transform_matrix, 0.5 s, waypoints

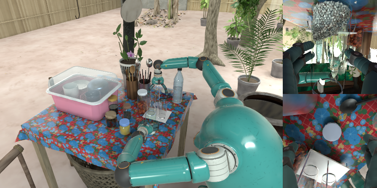R 556 -448 105, 0 0 -100, -82 -58 0, 126, tips 0 -73 146, 12 72 147, -12 72 147. L 481 -136 79, 9 -95 -29, 100 9 0, 59, tips 0 38 145, 12 -38 147, -12 -38 147. Camera 94 817 886, 37 -78 -50, -91 -42 -1
right matrix: 0.579 -0.816 0.005 0.556 -0.816 -0.579 -0.004 -0.448 0.006 -0.001 -1.000 0.105; gripper: 0.126; thumb: 0.000 -0.073 0.146; index: 0.012 0.072 0.147; middle: -0.012 0.072 0.147
left matrix: -0.027 0.996 0.090 0.481 0.289 0.094 -0.953 -0.136 -0.957 0.000 -0.291 0.079; gripper: 0.059; thumb: 0.000 0.038 0.145; index: 0.012 -0.038 0.147; middle: -0.012 -0.038 0.147

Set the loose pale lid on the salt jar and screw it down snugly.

right matrix: 0.579 -0.816 0.004 0.554 -0.816 -0.579 -0.004 -0.449 0.006 -0.001 -1.000 0.079; gripper: 0.091; thumb: 0.000 -0.056 0.146; index: 0.012 0.049 0.147; middle: -0.012 0.051 0.147
left matrix: -0.028 0.996 0.089 0.480 0.288 0.094 -0.953 -0.135 -0.957 -0.001 -0.289 0.079; gripper: 0.044; thumb: 0.000 0.006 0.136; index: 0.012 -0.012 0.141; middle: -0.012 -0.013 0.141
